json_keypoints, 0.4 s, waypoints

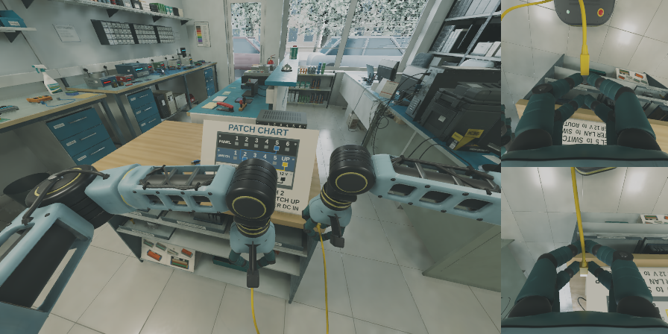R 402 -170 951, 10 -2 -99, 18 98 0, 0, tips 19 -4 129, 19 5 130, -19 10 130, -19 -13 131. L 329 2 960, 5 0 -100, -1 100 0, 1, tips 19 9 130, 19 -8 130, -19 -5 130, -19 5 130. Base. Camera 140 1 1352, 80 2 -60, 2 -100 0
{"right": {"points": [389.6, -168.3, 1070.1, 400.3, -180.3, 950.8, 403.8, -160.6, 950.8], "thumb": [18.8, -3.6, 128.9], "index": [18.6, 5.2, 130.0], "middle": [-18.6, 10.2, 130.4], "ring": [-18.6, -12.7, 130.8]}, "left": {"points": [322.5, 1.1, 1079.4, 328.8, 12.2, 959.6, 328.9, -9.0, 959.5], "thumb": [18.7, 8.9, 130.0], "index": [18.6, -8.5, 129.8], "middle": [-18.6, -4.6, 129.9], "ring": [-18.6, 5.0, 130.0]}, "base": [0.0, 0.0, 0.000]}

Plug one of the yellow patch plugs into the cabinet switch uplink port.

{"right": {"points": [389.9, -168.0, 1070.1, 400.6, -180.1, 950.8, 404.1, -160.4, 950.8], "thumb": [18.7, 24.6, 107.5], "index": [18.6, -35.6, 91.1], "middle": [-18.6, -33.3, 91.5], "ring": [-18.6, 32.9, 91.9]}, "left": {"points": [322.9, 1.1, 1079.3, 329.1, 11.7, 959.5, 329.3, -8.3, 959.5], "thumb": [18.7, -12.9, 117.3], "index": [18.6, 23.7, 106.7], "middle": [-18.6, 26.4, 106.6], "ring": [-18.6, -26.2, 106.6]}, "base": [-3.4, -19.2, 0.025]}
